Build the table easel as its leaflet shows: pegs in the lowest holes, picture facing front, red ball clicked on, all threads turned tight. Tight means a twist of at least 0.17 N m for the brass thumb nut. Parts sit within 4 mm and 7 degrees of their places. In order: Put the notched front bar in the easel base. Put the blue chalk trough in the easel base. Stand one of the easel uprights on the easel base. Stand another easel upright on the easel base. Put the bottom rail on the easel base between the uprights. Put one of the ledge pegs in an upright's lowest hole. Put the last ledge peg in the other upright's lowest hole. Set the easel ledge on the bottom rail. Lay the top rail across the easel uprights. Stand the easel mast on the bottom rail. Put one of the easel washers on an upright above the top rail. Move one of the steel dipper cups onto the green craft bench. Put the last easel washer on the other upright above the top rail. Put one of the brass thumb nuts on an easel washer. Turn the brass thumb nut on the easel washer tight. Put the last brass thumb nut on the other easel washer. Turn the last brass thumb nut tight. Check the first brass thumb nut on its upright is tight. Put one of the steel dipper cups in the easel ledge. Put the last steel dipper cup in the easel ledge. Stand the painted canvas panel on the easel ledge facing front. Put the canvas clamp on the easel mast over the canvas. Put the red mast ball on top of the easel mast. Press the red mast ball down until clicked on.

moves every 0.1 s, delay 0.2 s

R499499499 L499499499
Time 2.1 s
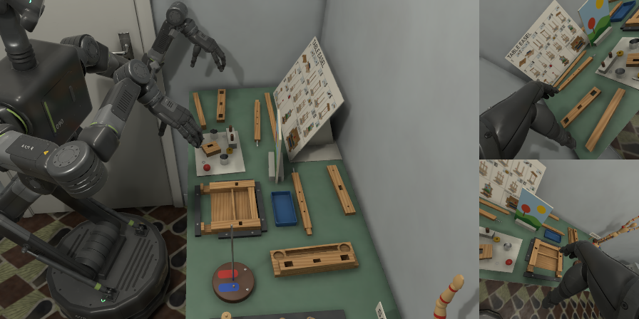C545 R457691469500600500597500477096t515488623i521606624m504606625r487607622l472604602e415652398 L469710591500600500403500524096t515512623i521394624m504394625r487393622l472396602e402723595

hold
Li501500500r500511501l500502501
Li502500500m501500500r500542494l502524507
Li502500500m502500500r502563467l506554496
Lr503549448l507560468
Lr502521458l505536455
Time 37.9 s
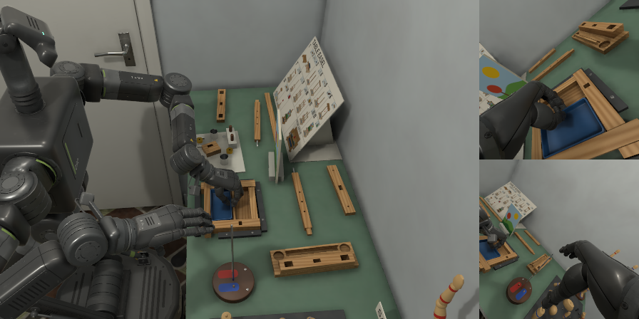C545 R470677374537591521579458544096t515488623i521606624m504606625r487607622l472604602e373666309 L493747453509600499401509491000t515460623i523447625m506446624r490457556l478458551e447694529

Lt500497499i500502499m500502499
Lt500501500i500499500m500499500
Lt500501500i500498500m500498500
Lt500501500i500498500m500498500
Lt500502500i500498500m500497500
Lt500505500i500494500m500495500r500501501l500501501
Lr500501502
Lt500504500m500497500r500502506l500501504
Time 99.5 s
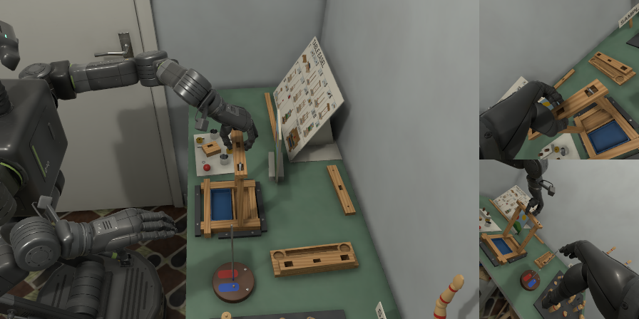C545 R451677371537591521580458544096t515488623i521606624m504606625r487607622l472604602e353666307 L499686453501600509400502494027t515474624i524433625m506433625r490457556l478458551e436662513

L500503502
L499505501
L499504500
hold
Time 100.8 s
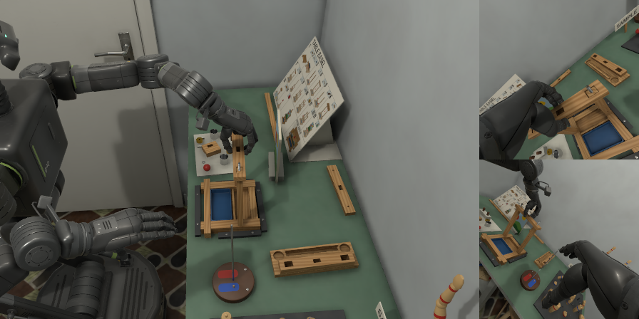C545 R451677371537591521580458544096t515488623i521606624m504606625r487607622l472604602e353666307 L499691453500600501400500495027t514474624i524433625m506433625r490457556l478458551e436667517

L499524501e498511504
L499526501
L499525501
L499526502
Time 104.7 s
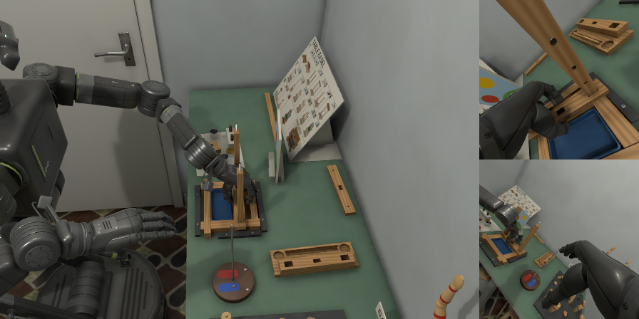C545 R451677371537591521580458544096t515488623i521606624m504606625r487607622l472604602e353666307 L499743454501600501400501495044t515483624i524424625m506424625r490459565l478460558e430694519

L467480495499504503500t500495500i500505500m500505500r500500501l500500501
L454491493499505504500t500496500i500505500m500505500l500500501e495500515
L447500499499508504500t500498500i500505500m500504500e491503522
L449500512499511504500t500497500i500505500m500505500
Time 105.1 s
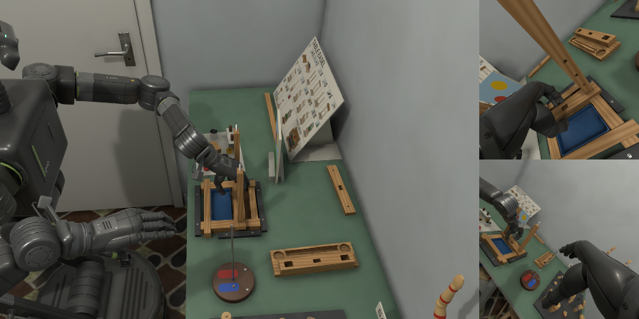C545 R451677371537591521580458544096t515488623i521606624m504606625r487607622l472604602e353666307 L491734452499600500400499499034t515477624i524428625m506428625r490460566l479461559e431691522

L458498529499514504500t500497500
L473493545498516503500t500499500i500501500m500501500
L486490554498516501500t500491498i500505499m500504499r500500498l500500498
L493488558499516501500t499500500i500501500m500501500r500500499l501500500
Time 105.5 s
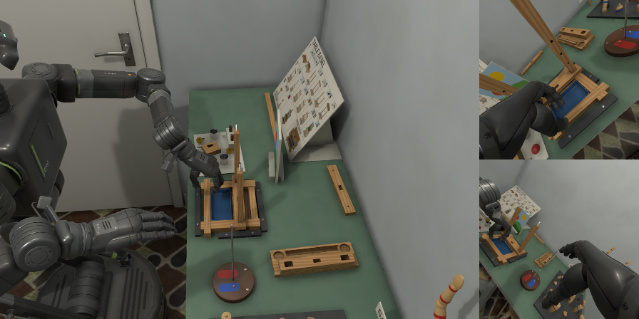C545 R451677371537591521580458544096t515488623i521606624m504606625r487607622l472604602e353665307 L473733458494600500401494514026t515474624i524433625m506433625r490460566l478461560e426692534

L496488558499516501500t500494499i500504499m500504499r500500499l501500499e464483550
L497488557499516500500t500503501i500498500m500498500r500500501l500500501e462482546
L497488558498516500500m500498501
L499488559499516500500
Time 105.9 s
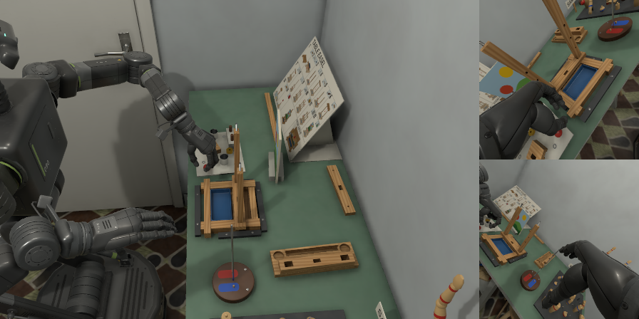C545 R451677372537591521580458544096t515488623i521606624m504606625r487607622l472604602e353666307 L470729479493600499407494535018t515470623i524436625m506436624r490460565l479461559e413688555

L505491557499517500500
L513495556500518499500
L523501552500517498500
L532506546500516497500
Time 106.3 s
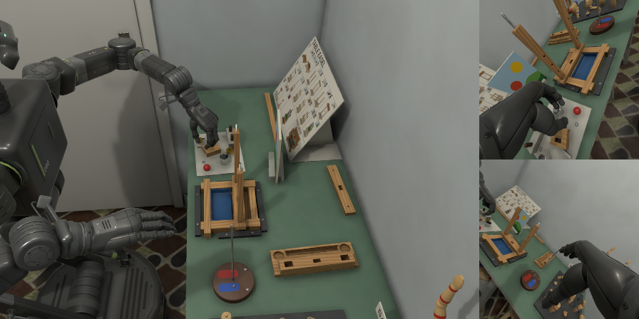C545 R450677372537591521580458544096t515488623i521606624m504606625r487607622l472604602e353666307 L470725502494600499417495555024t515473624i524434625m506433626r490460566l478461560e398682568

L539511540500516497500
L543513536501516497500
L538517529501513497500
L527521521501509497500
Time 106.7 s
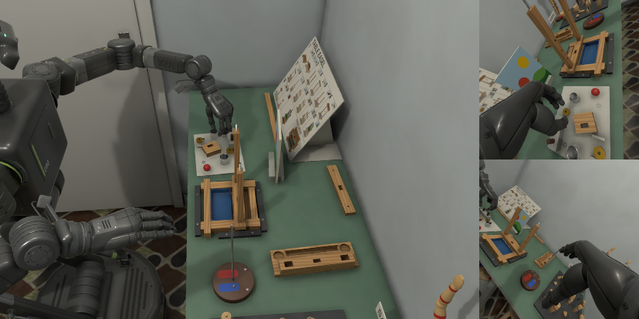C545 R450677372537591521580458544096t515488623i521606624m504606625r487607622l472604602e353666307 L483728519497600499431498572024t515473624i524434625m506433626r490460566l478461560e397683569

L515520512501505498500
L506511506
hold
hold
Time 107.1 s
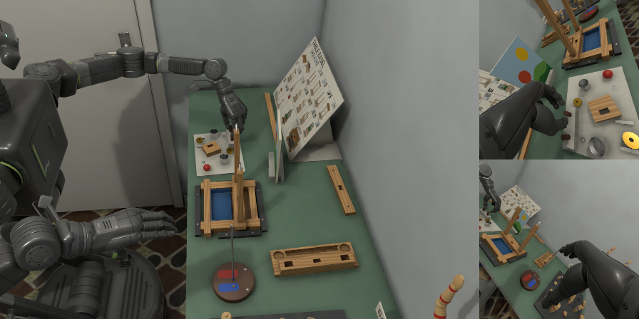C545 R451677372537591520580458544096t515488623i521606624m504606625r487607622l472604602e353666307 L493735527499600500439500579024t515473624i524434625m506433626r490460566l478461560e405687562

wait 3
L500499500
hold
hold
L501508499e501500499
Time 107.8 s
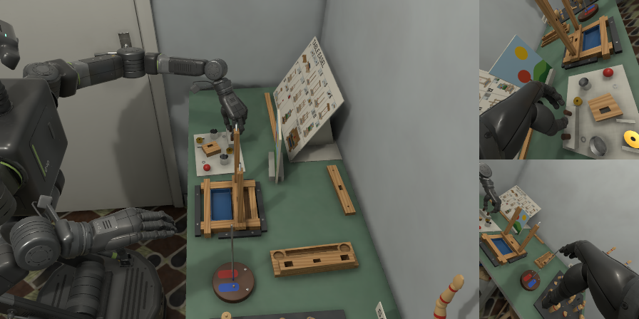C545 R451677372537591521580458544096t515488623i521606624m504606625r487607622l472604602e353666307 L493735527500600501439499579024t515473624i524434625m506433626r490460566l478461560e406687562

L501516498499500499500
L501518498
L500515500
L500508500500500500500
hold
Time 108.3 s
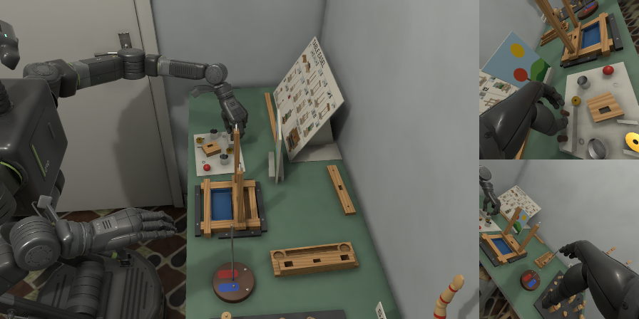C545 R451677372537591521580458544096t515488623i521606624m504606625r487607622l472604602e353666307 L494740526500600500439500579024t515473624i524434625m506433626r490460566l478461560e406688561

hold
Lt500497500i500501500m500504499
Lt500495500i500503500m500506499
Lm500505500
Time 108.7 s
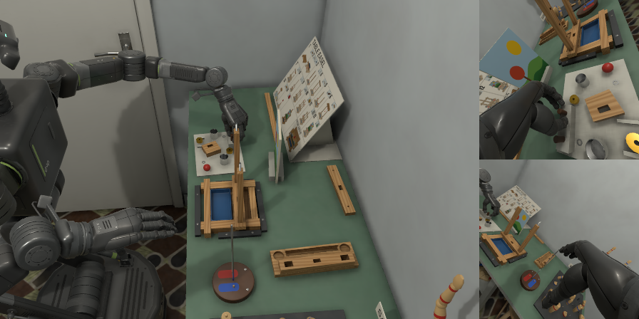C545 R451677372537591521580458544096t515488623i521606624m504606625r487607622l472604602e353666307 L494742526500600500439500579024t515473624i524434625m506434626r490460566l478461560e406689561

Lt500496500i500504500m500504500
Lt500496500i500504500m500504500
Lm500505500
Lt500496500i500504500m500505500
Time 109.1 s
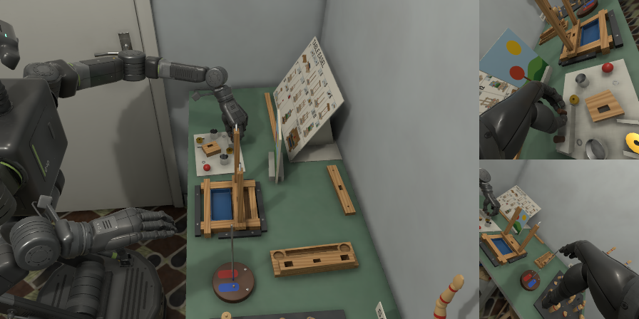C545 R451677372537591521580458544096t515488623i521606624m504606625r487607622l472604602e353666307 L494743526500600500439500579013t515467624i524438625m506440625r490460566l478461560e406689561

Lt500496500i500504500m500505500
Lt500501500i500504500m500505500
Li500504500m501500500
Lt500496499i499500500m500501499
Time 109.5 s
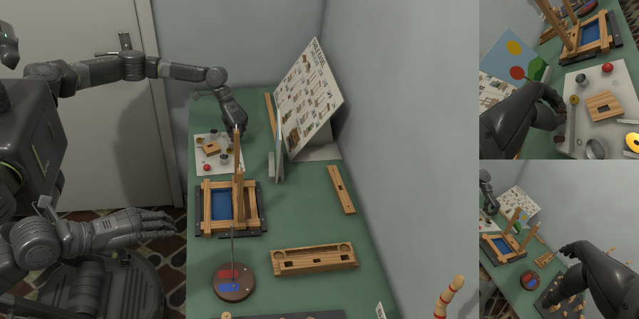C545 R451677372537591521580458544096t515488623i521606624m504606625r487607622l472604602e353666307 L494742526500600500439500579006t515464625i524442625m506445626r490460566l478461560e406689561

Lt500490497i499500499m500502498r500500498l501500499
L500498500t501489497i500501499m499503498r500500497l501500497
L500494500t500493498i500502499m500503499r500500497
L500488500r500500497l500500497
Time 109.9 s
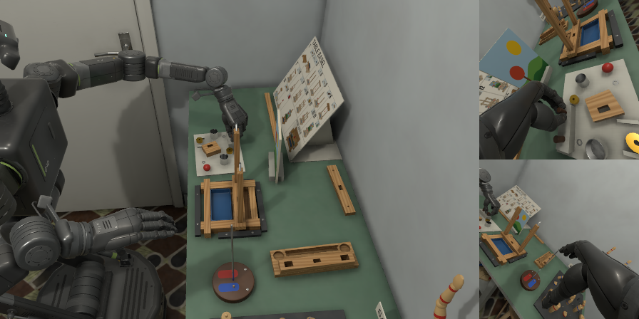C545 R451677372537591521580458544096t515488623i521606624m504606625r487607622l472604602e353666307 L494742526500600500439500579004t515464624i523443625m506446625r490460565l479461559e406689561

L499485500t500495499i499503499r500500497
L499483500r500500497l500499498
L500479501
L500476501
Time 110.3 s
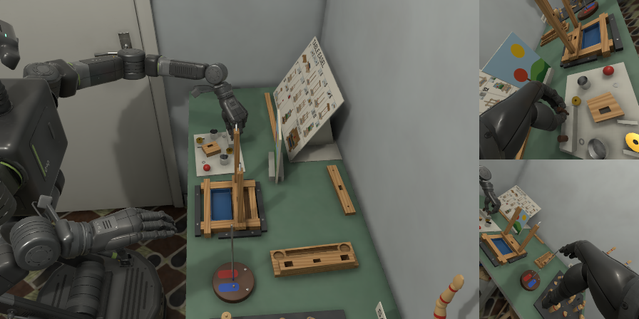C545 R451677372537591521580458544096t515488623i521606624m504606625r487607622l472604602e353666307 L494738526500600500439500579004t515463624i524442625m506446625r490460561l479461555e406688561

L500482501r500499499l500499499
hold
Lt500494498i499504499r500499499l500499499
Lr499499499
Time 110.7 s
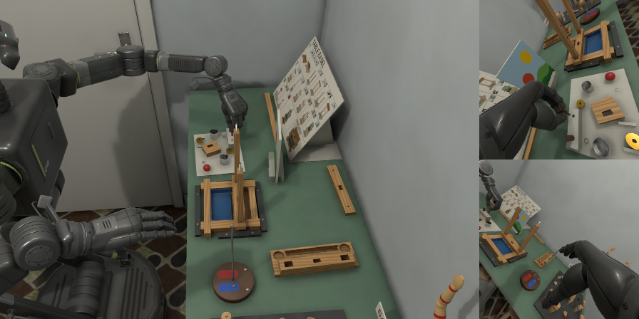C545 R451677372537591521580458544096t515488623i521606624m504606625r487607622l472604602e353666307 L494731526500600500439500579004t515463624i524442625m506446625r490459560l478459554e406685562

Lr499499498l500500499
L498500496502502497500
L495500488505506492500
L493500482508509488500
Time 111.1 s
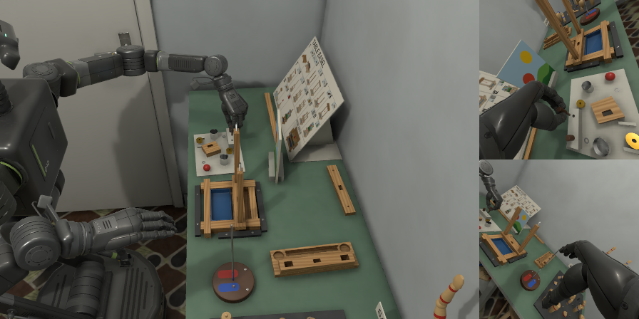C545 R451677372537591521580458544096t515488623i521606624m504606625r487607622l472604602e353666307 L494731526501600500439500579003t515463624i524442625m506446625r490458558l478459553e406685562

L492499478510510486500
L492499478510510485500e490497508
L492500478509510485500
L492501479509510485500
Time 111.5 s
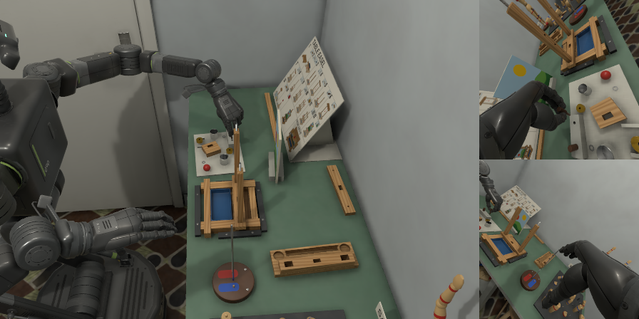C545 R451677372537591521580458544096t515488623i521606624m504606625r487607622l472604602e353666307 L492731519517598510449500586003t515463624i524442625m506446625r490458558l478459553e403686564

L492501479510510485500
L492501479510510486500
L492501479510510486500
L492501479509510485500
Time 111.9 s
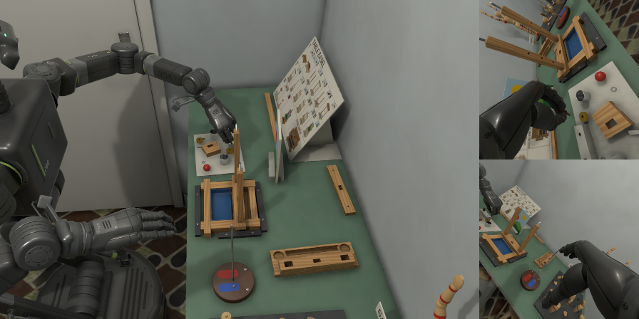C545 R451677372537591521580458544096t515488623i521606624m504606625r487607622l472604602e353666307 L490731511538590519461497592003t515463624i524442625m506447625r490458558l478459553e400685567

L493501479509510485500
L492502479510510485500
L493501479510510486500
L493501480510510486500
